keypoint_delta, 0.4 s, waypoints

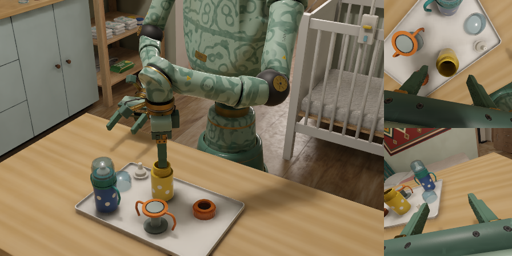R -204 676 1166, -41 25 -88, -89 12 45, 78. L -73 623 952, 0 100 1, -11 -1 99, 78. Base. Camera 763, 0 50 87, 100 -1 0

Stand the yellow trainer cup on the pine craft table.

R496524465502501500498479494 L501513493499502499499500499 B500500500
